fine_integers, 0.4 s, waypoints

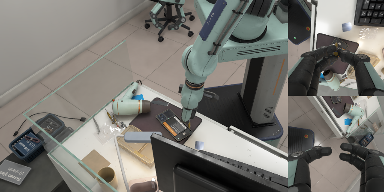R 378 79 225, 30 29 -91, 94 3 33, 20, tips 0 -22 158, 15 20 160, -15 20 160. L 355 486 102, 11 -10 -99, 43 90 -4, 0, tips 0 12 177, 15 -7 173, -15 -4 174. Camera 476 1134 886, 3 -71 -71, -99 7 -11
37835,7881,22480,20569,22399,6726,2005,0,-2218,15832,1517,2047,16010,-1517,2029,16004,35544,48560,10204,6627,29404,-1073,0,0,1155,17694,1517,-742,17270,-1517,-445,17368

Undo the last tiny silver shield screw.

37851,7900,22487,20567,22398,6728,2022,0,-2210,15834,1517,2059,15936,-1517,2010,15995,35600,48778,10082,1844,30001,-757,0,0,-188,17111,1517,905,16422,-1517,-424,17448
